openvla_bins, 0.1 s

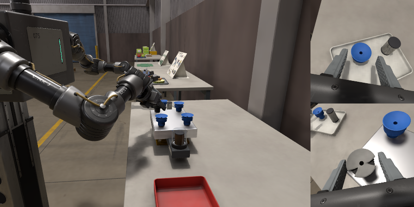R 11 15 991, 45 43 78, 81 17 -56, 61. L 25 -52 1372, 77 63 11, -9 29 -95, 57. Camera 421, -1 -96 -29

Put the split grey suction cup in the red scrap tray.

128 128 128 128 128 128 57 128 128 128 128 128 128 133
